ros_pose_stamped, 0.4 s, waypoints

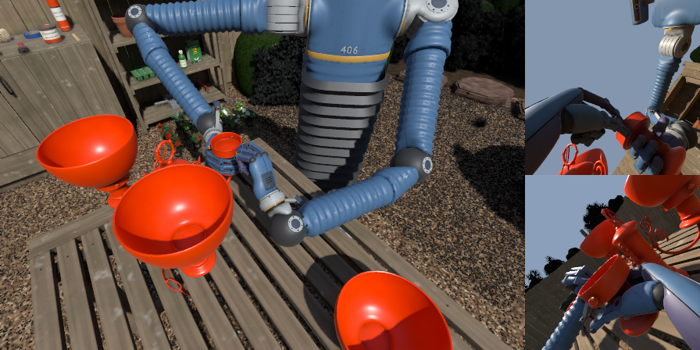R 568 -306 156, 41 91 0, 91 -41 1, 28, tips 14 4 145, 22 51 142, 6 43 138, -11 56 139. L 600 -302 202, -60 -79 -12, 25 -4 -97, 0, tips 23 -30 144, 24 -51 142, 5 -31 67, -8 -29 61. Camera 1111 -133 651, -70 -14 -70, -17 99 -3
right_pose: {position: {x: 0.5680, y: -0.3060, z: 0.1558}, orientation: {x: -0.594, y: -0.387, z: -0.596, w: 0.378}}
right_gripper: {position: 0.0277}
right_thumb: {thumb_x: 0.0144, thumb_y: 0.0041, thumb_z: 0.1452}
right_index: {index_x: 0.0223, index_y: 0.0508, index_z: 0.1423}
right_middle: {middle_x: 0.0057, middle_y: 0.0427, middle_z: 0.1382}
right_ring: {ring_x: -0.0106, ring_y: 0.0562, ring_z: 0.1393}
left_pose: {position: {x: 0.5998, y: -0.3019, z: 0.2016}, orientation: {x: -0.320, y: -0.678, z: 0.647, w: 0.139}}
left_gripper: {position: 0.0000}
left_thumb: {thumb_x: 0.0227, thumb_y: -0.0302, thumb_z: 0.1442}
left_index: {index_x: 0.0239, index_y: -0.0508, index_z: 0.1420}
left_middle: {middle_x: 0.0053, middle_y: -0.0305, middle_z: 0.0675}
left_ring: {ring_x: -0.0085, ring_y: -0.0289, ring_z: 0.0609}

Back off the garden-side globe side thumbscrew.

right_pose: {position: {x: 0.5682, y: -0.3056, z: 0.1550}, orientation: {x: -0.597, y: -0.384, z: -0.593, w: 0.381}}
right_gripper: {position: 0.0124}
right_thumb: {thumb_x: 0.0173, thumb_y: 0.0153, thumb_z: 0.1461}
right_index: {index_x: 0.0215, index_y: 0.0404, index_z: 0.1386}
right_middle: {middle_x: 0.0057, middle_y: 0.0426, middle_z: 0.1381}
right_ring: {ring_x: -0.0108, ring_y: 0.0539, ring_z: 0.1382}
left_pose: {position: {x: 0.6004, y: -0.3026, z: 0.1971}, orientation: {x: -0.142, y: -0.734, z: 0.575, w: 0.332}}
left_thumb: {thumb_x: 0.0226, thumb_y: -0.0327, thumb_z: 0.1437}
left_index: {index_x: 0.0222, index_y: -0.0442, index_z: 0.1397}
left_middle: {middle_x: 0.0053, middle_y: -0.0302, middle_z: 0.0680}
